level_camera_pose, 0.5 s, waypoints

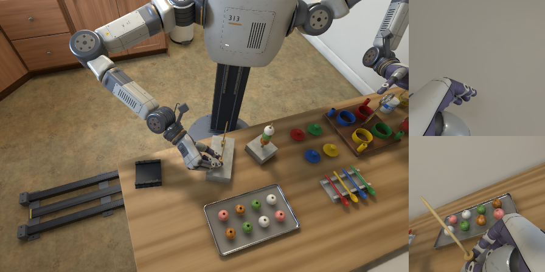R 81 684 399, 88 46 5, 5 1 -100, 0, tips 15 37 125, 16 57 126, 7 44 71, -10 40 63, -22 39 57. L 585 460 500, -56 6 -83, -73 42 53, 96, tips 15 12 123, 21 -106 124, 4 -106 125, -13 -107 122, -28 -104 102. Base. Camera 755, 4 81 58, 100 -5 0
R520671350588546505505501400000t500500500i500500500m500500500r500500500l500500500 L646615375444506417427542553096t500500500i500500500m500500500r500500500l500500500 B500500500

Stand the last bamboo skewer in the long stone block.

R520673350580560504504500400000t500504500i500498499
